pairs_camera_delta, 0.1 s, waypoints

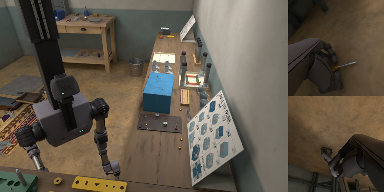R -507 643 1423, 98 -8 20, -9 66 74, 0, tips 9 46 122, 20 47 125, 5 44 68, -12 41 60, -27 38 55. L -213 812 1726, 0 84 55, -51 -47 72, 12, tips 16 -28 108, 23 -65 109, 5 -44 74, -11 -40 66, -27 -37 60. Base. Camera 1623, 0 -84 -55

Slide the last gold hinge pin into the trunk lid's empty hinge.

R: position x=+0 y=+0 z=+0 rotation rx=+0.3 ry=+0.3 rz=-0.5 thumb thumb_x=+2 thumb_y=+0 thumb_z=-1 index index_x=+0 index_y=+0 index_z=-1 middle middle_x=+0 middle_y=+0 middle_z=+0 ring ring_x=+0 ring_y=+0 ring_z=+0 little little_x=+0 little_y=+0 little_z=+0 | L: position x=+0 y=+0 z=+0 grip=-6 thumb thumb_x=+0 thumb_y=-5 thumb_z=+0 index index_x=+0 index_y=+3 index_z=+0 middle middle_x=+0 middle_y=+0 middle_z=+0 ring ring_x=+0 ring_y=+0 ring_z=+0 | base forward=+0 left=+0 turn_left=+0.0
